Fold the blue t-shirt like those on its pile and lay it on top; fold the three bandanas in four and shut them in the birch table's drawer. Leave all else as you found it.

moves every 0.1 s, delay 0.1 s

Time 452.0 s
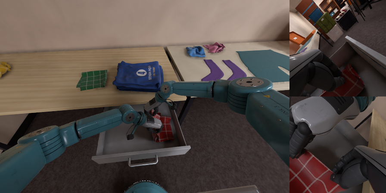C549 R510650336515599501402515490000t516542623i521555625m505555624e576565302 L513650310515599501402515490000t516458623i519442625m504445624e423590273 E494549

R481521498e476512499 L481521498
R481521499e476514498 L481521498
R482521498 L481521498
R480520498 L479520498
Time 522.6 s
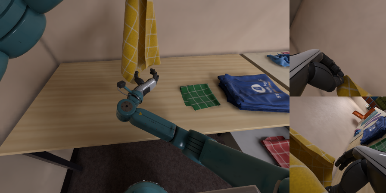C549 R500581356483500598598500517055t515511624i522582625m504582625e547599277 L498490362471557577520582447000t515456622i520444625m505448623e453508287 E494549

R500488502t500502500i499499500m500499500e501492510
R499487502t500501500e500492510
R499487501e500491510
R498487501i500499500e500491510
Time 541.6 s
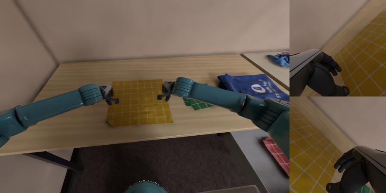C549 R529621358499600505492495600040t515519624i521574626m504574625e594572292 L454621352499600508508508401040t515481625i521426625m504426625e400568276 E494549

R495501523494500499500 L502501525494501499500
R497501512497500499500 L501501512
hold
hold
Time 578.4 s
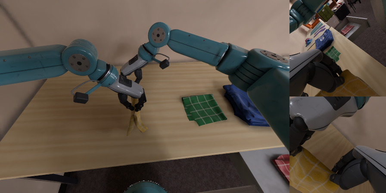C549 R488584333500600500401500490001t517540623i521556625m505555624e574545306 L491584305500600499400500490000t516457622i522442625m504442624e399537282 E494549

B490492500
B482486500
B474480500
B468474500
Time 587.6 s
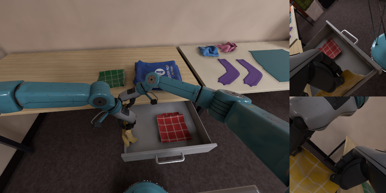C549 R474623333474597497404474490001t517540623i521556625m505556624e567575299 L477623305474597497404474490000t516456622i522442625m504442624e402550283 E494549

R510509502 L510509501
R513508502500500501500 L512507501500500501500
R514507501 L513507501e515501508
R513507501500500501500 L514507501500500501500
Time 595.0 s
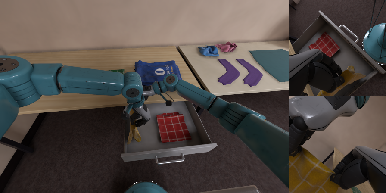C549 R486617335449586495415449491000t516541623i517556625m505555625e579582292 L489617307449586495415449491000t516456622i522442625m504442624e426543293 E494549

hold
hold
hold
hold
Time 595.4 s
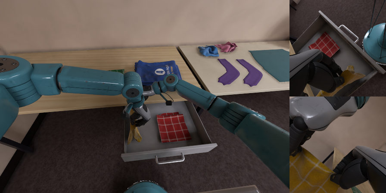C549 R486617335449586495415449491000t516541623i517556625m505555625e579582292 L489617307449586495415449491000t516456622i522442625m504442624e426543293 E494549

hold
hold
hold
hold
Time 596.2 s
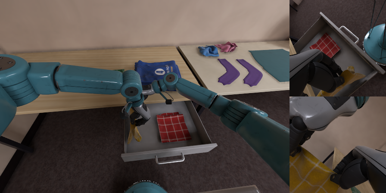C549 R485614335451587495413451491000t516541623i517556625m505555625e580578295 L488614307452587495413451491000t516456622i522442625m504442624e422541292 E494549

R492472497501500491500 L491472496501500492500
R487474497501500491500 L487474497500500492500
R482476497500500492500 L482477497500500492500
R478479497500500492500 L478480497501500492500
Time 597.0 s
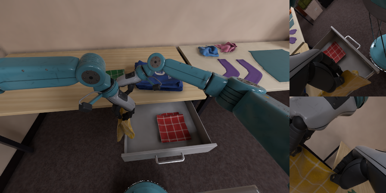C549 R471599332470595497405470490000t516540623i517556625m505555625e567563303 L474599304470596497405470490000t516456622i522442625m504442624e397538281 E494549

R475509498501500499500 L475509497
R480514498 L480513497
R488521499 L488521498499501501500
R495527500500501502500 L495527500499500502500
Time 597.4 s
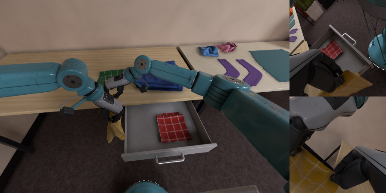C549 R461604331472596497405472490000t516540623i517556625m505555624e559565303 L464604303472596497405472490000t516456622i522442625m504442624e390540275 E494549

R498530500 L498530500500500502500
R500529500500500502500 L501529500500500502500
R508526501500500503500 L508527500500500503500
R517523502500500503500 L517523502500500503500
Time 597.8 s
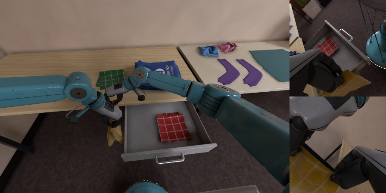C549 R462616331469595497406468490000t516540623i517556625m505555625e559573300 L465616303469595497406468490000t516456622i522442625m504442624e393546277 E494549

R523521503500500503500 L523521502500500503500
R523520503500500503500 L524521502500500503500e525508517
R522521502499500502500 L523521502500500503500
R522521502499500502500 L523521502
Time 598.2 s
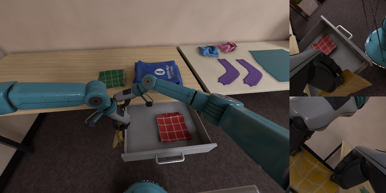C549 R469624332465594497407465490000t516540623i517556625m505555625e565579297 L472624304465594496407465490000t516456622i522442625m504442624e403550284 E494549

R521522502500500502500 L521522502500500502500
R519523502500500502500e507510492 L519523502500500502500
R517525502500500502500e504509492 L518525501500500502500
R516526502500500502500 L517526502
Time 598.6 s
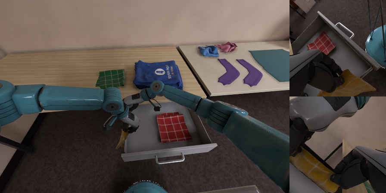C549 R479635333462592496408462490000t516540623i517556625m505555625e569584293 L481635305461592496408461490000t516456622i522442625m504442624e413556288 E494549

R515526502 L516526501500500501500
R515525502500500501500 L516525501
R516524502 L517525501501500501500
R518524502 L519524502
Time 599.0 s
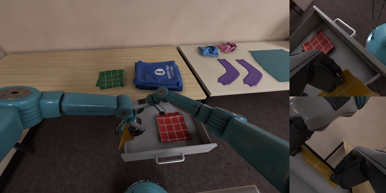C549 R485645334460592496409460490000t516540623i517556625m505555625e568589290 L488646305460592496409460490000t516456622i522442625m504442624e422564289 E494549

R520522503500500499500 L521522502500500499500
R521521502500500498500 L522520502500501498500
R522518502500500498500 L523518502501501497500
R524517503500500498500 L525516502501500497500e524511499
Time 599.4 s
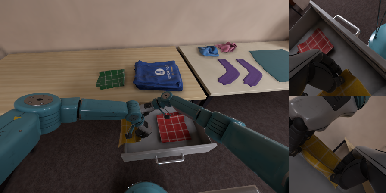C549 R493653335461592496408461490000t516540623i517556625m505555625e568591288 L496653306461592496408461491000t516456622i522442625m504442624e431570288 E494549

R526513503500500498500 L527513503
R528509504500500498500 L529509503501500498500
R529506504500500498500 L530507503501500498500
R528506503501500498500 L529505503501500498500e525515492
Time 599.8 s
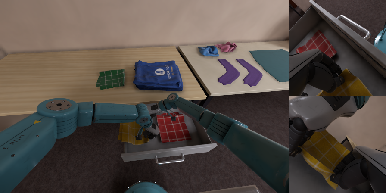C549 R505659336464593496407464490000t516540623i517556625m505555625e571591287 L508659308464593496407464490000t516456622i522442625m504442624e443574287 E494549

R523505502501500498500 L524504502500500498500e520517490
R516504502 L517504501e514515491
R508502501 L510502501e508508495
R503501501 Le502503498
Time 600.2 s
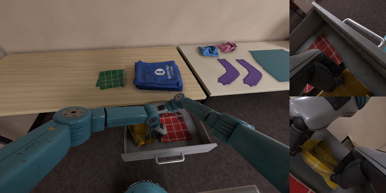C549 R513660337465594497407465490000t516540623i517556625m505555625e575591287 L516660308465594496407465490000t516456622i522442625m504442624e449580284 E494549

hold
hold
hold
hold
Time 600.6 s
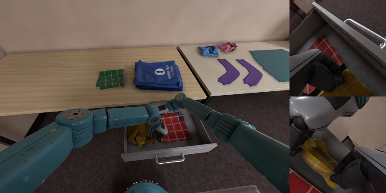C549 R513660337465594497407465490000t516540623i517556625m505555625e575591287 L516660308465594496407465490000t516456622i522442625m504442624e449580284 E494549

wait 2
R498494500 L498495499
R495488500e508495502 L495489499e491498501
R492482500499501501500e511493502 L492481500500500501500e486498501
R490477500 L490477500
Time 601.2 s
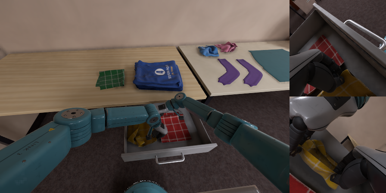C549 R511657337465594497407465490000t516540623i517556625m505555625e578589287 L515657308465594496407465490000t516456622i522442625m504442624e446579284 E494549

R489474500500500502500 L490475500500500502500
R490474500 L489474499
R489474500500500502500 L488474499499500502500
R488474499499500503500 L488474499499500503500
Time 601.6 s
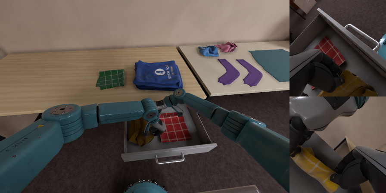C549 R507647337464593497407463490000t516540623i517556625m505555625e582587288 L510647308463593497407463490000t516456622i522442625m504442624e439575287 E494549

R487475500499500504500 L488475499499500504500
R487476500500500503500 L487475499500500504500
R487476499500500503500 L487476499500500503500
R487475499500500504500 L487476499499500503500
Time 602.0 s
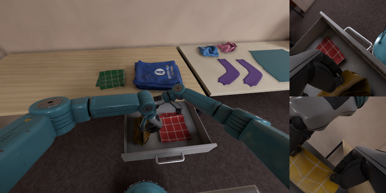C549 R501636336460591496409459491000t516540623i517556625m505555625e583585289 L505636308459591497409459490000t516456622i522442625m504442624e434569289 E494549

R487475500499500504500e501492505 L487476499499500504500
R487476500499500504500 L487475499499500504500
R486477499500500504500 L486476499499500504500
R484477499500500504500 L485478499499500505500
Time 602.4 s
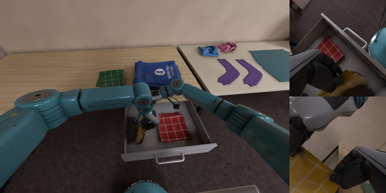C549 R496626336455589495411454491000t516540623i517556625m505555625e584583290 L499626307455589496411455491000t516456622i522442625m504442624e430563291 E494549

R481480499499500506500 L482481499499500506500e492483504
R480484498499500508500 L480484498499500507500
R483489498499500507500 L482488498499500507500
R487491499500500505500 L487491498499500506500
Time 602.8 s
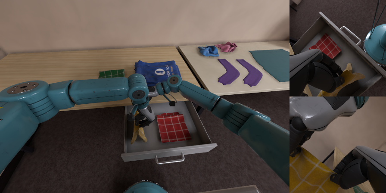C549 R488617335447585495416447491000t516540623i517556625m505555625e580583291 L491618307447585495416447491000t516456622i522442625m504442624e427557292 E494549

R493496500 L494495499
R498499500500500501500
L500500500
R500500500
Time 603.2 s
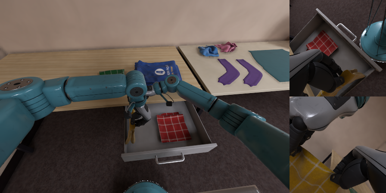C549 R485616335444583494418444492000t516540623i517556625m505555625e579584291 L488616307444583494418444492000t516456622i522442625m504442624e426556292 E494549

hold
hold
hold
hold
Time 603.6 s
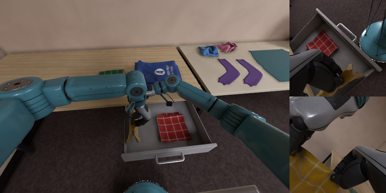C549 R485616335444583494418444492000t516540623i517556625m505555625e579584291 L488616307444583494418444492000t516456622i522442625m504442624e426556292 E494549

hold
hold
hold
hold
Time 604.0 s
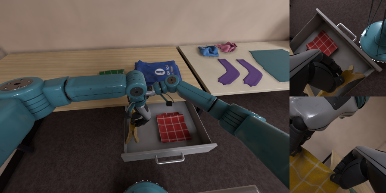C549 R485616335444583494418444491000t516540623i517556625m505555625e579584291 L488616307444583494418444492000t516456622i522442625m504442624e426556292 E494549

hold
hold
hold
R499494500500500498500 L499495499500500498500
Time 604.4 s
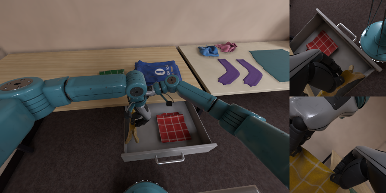C549 R485616335444583494418444491000t516540623i517556625m505555625e579584291 L488616307444583494418444492000t516456622i522442625m504442624e426556292 E494549

R498488499500500496500 L498488499501500496500
R497480499501500494500 L497480498501500494500
R497475498501500492500e506476512 L497475498501500492500
R494474498501500491500e503473514 L494474498501500491500
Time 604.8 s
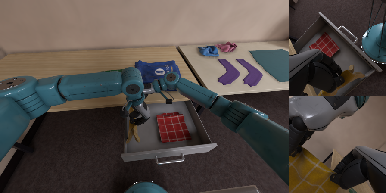C549 R484610334450586495414450491000t516540623i517556625m505555625e581577295 L488610306450586495414450491000t516456622i522442625m504442624e421554291 E494549

R490475498501500491500e497474514 L490475497501500491500
R485478498501500492500e490477514 L485478497500500492500
R481480498501500493500 L481481497500500493500
R477486497500500493500 L477487497500500494500
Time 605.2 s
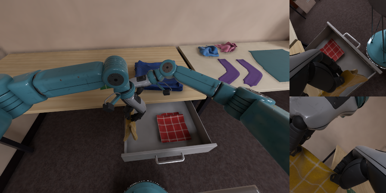C549 R479599333462592497408462490000t516540623i517556625m505555625e578567300 L482599305462593496408462490000t516456622i522442625m504442624e410551287 E494549

R475492497500500494500 L475492497500500494500
R474498497500500495500 L474498497500500495500
R474502498501500496500 L474503497500500496500
R473504498501500497500 L473504497500500497500
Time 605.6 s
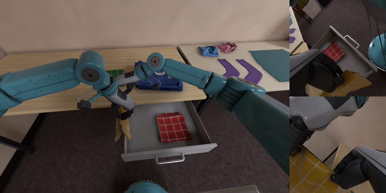C549 R470598332469595496406469490000t516540623i517556625m505555625e567563304 L473598304469595497406469490000t516456622i522442625m504442624e398553280 E494549

R474506498501500497500 L474506497500500497500
R482513498 L482513498
R492521499500500500500 L492521499500500501500
R499526500500501502500e498513496 L499526500
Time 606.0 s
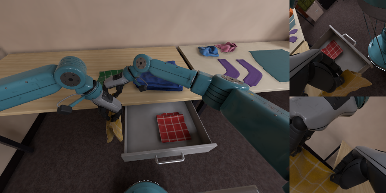C549 R461602331472596497405472490000t516540623i517556625m505555625e560565303 L465602303472596497405472490000t516456622i522442625m504442624e391555274 E494549

R500527501500501503500e499514495 L501527500500500502500
R503526500 L503526500500500502500
R507524501500500502500 L506524500500500502500
R514521502500500502500 L513521501500500503500
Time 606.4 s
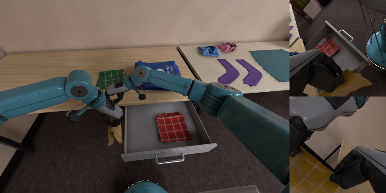C549 R462613331469595497405469490000t516540623i517556625m505555625e560571301 L465613303469595497405469490000t516456622i522442625m504442624e393560274 E494549

R519518502500500503500 L520518502500500503500e519505514
R521517503500500503500 L522517502500500503500e522506515
R522517503499500503500 L522517502500500503500
R521517503499500503500 L522517502
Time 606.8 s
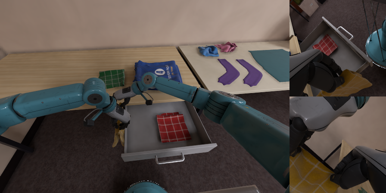C549 R469621332465594497407465490000t516540623i517556625m505555625e566577298 L472621304465594496407465490000t516456622i522442625m504442624e401563280 E494549

R522517502 L522516502500500502500
R523515502500500502500 L523515502500500502500
R524513502500500502500 L525513502500500502500
R525512503500500502500 L525512502500500502500
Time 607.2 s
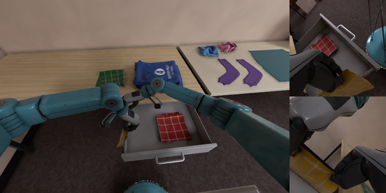C549 R479627333462592496408462491000t516540623i517556625m505555625e573582294 L482627305462593496408462490000t516456622i521442625m504442624e412567284 E494549

R525511503 L525511502500500502500
R525511503500500501500e513503494 L526511503
R525511503500500502500e513502495 L526510503500500501500
R525509503 L526508502
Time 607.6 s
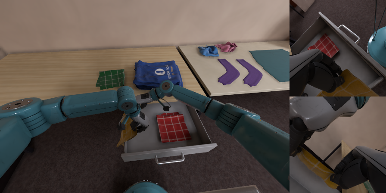C549 R490633335459591496409459491000t516540623i517556625m505555625e578584291 L493633306460591495409459490000t516456622i521442625m504442624e423570287 E494549

R526506503 L526506502
R521503502 L522503502
R515502502 L516502501
R508502501 L508501500
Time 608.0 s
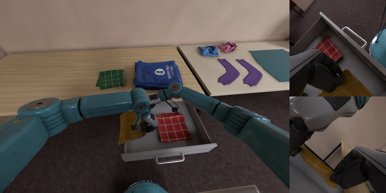C549 R499634336459591496409459491000t516540623i517556625m505555625e583584289 L502635307459591495409459490000t516456622i521442625m504442624e432572288 E494549

hold
R500500500 L500500500
hold
hold
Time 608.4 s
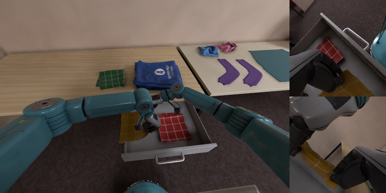C549 R500635336459591496409459491000t516540623i517556625m505555625e584584289 L503635307460591496409459490000t516456622i521442625m504442624e433572288 E494549

hold
hold
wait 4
R504502501 L504502500
R508505502 L509505501
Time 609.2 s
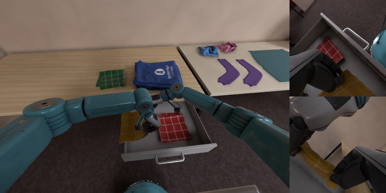C549 R500635336459591496409459491000t516540623i517556625m505555625e584584289 L503635307460591496409459490000t516456622i521442625m504442624e433572288 E494549

R514509502 L514509502
R517510503 L518511502
R519512503500500499500 L518512502
R518514503 L518513502501500499500
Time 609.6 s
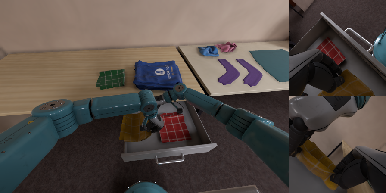C549 R506638336459591496409459491000t516540623i517556625m505555625e585586287 L509639308459591495409459490000t516456622i521442625m504442624e441574287 E494549

R516515502500500498500 L516515502501500498500
R513516502 L514516502
R511518502500500498500 L511518501500501499500
R509520501 L509520501500500499500
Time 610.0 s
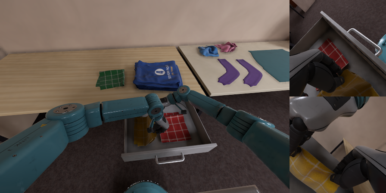C549 R512645337461592496408461490000t516540623i517556625m505555625e584587287 L515645309461592496409461490000t516456622i521442625m504442624e448577285 E494549

R507521501 L508521501500500498500e510507495
R507521501500500498500 L508521500501500498500e510507495
R507521501501500497500 L507521501501500498500e509508494
R507520501501500497500 L507520500501500497500e509509493
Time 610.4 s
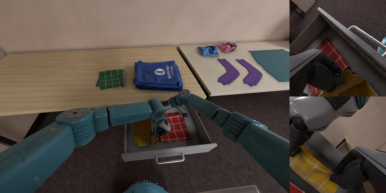C549 R516654338463593496408463491000t516540623i517556625m505555625e580589286 L519654309463593496408462490000t516456622i521442625m504442624e452580283 E494549

R505517501 L505517500
R503512501500500498500 L503512500500500498500
R502507500 L502507500
hold
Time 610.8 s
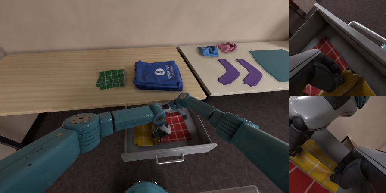C549 R518660338466594496407465490000t516540623i517556625m505555625e576590287 L521660309466594496407465490000t516456622i521442625m504442624e455583281 E494549

hold
hold
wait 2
R503498501 L503499500
R507497502 L507497501
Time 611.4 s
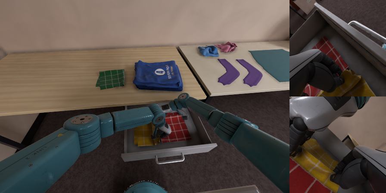C549 R518660338466594497407466490000t516540623i517556625m505555625e577590287 L521660309466594496407466490000t516456622i521442625m504442624e455583281 E494549

R511496502500500499500 L511495501501500499500
R513495502 L514495501501500498500
R515497501500500498500 L516497501500500498500
R516499502500500498500 L516499501500500498500
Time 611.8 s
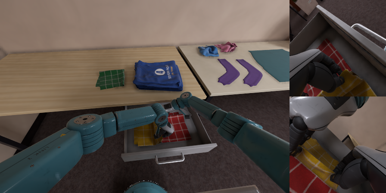C549 R523659339467594497406467490000t516540623i517556625m505555625e580589287 L526659310467594497406467490000t516456622i521442625m504442624e460582280 E494549

R516501502500500498500 L516501501
R516501502500500498500 L516501501500501498500
R513501501500500498500 L514501501
R509501501 L510501501500500498500
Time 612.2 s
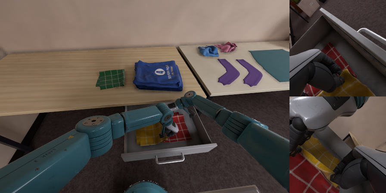C549 R530659339470595497405470490000t516540623i517556625m505555625e583588287 L533659311470595497405470490000t516456622i521442625m504442624e467581278 E494549

hold
L501500500
R500500500
hold
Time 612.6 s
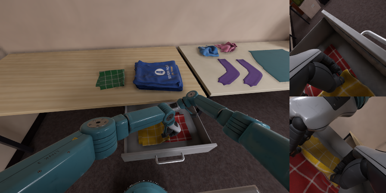C549 R531659339470595497405470490000t516540623i517556625m505555625e583588287 L534659311471596497405471490000t516456622i521442625m504442624e469581277 E494549

hold
R500499500501500498500t502521491i502484493m500494497e505496501 L500499500501500499500t502484493i499514494m500506497
R500497500501500496500t501511496i502490496m500498499e508494501 L499497500501500497500t501494498i499508497m500503499
R499494500500500495500t499494500i503503499m500508500e510494501 L499494500500500495500t499512502i499495500m500493500
R498492500500500495500t499494501i502503500m500505500 L499492500500500495500t499511503i499497501m500497501
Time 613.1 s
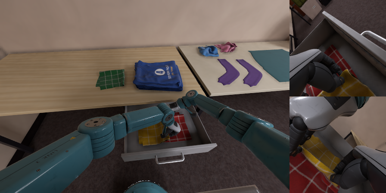C549 R531658339475597497404475490001t516540623i519556625m505556625e586586287 L534658311475597497404475490002t516458622i521442624m504441625e465582278 E494549

R498491501501500495500t499487502i503510501m499510501 L498491500501500495500t499518503i500490501m501491501
R498491500501500495500t499493501i502506501m500503501 L498491500501500495500t500508501i500496501m500497501
R498491499500500495500t500491500i501509500m500507500 L497492500500500495500t500508500i500493500m500493500
R497491499500500496500t500491500i500509500m500509500 L496492500500500495500t500507500i500493500m500493500
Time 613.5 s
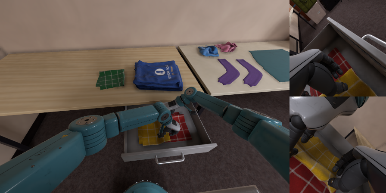C549 R531654339483599498402483490023t515528624i521566625m504565625e589583287 L534654311483598498402482490026t515474624i521433626m504433625e458583280 E494549

R496491500500500496500 L495492499500500495500t500506500
R495492499500500495500 L495492499500500495500
R494492499501500495500 L495492500500500495500
R495493500501500496500 L495492499500500496500
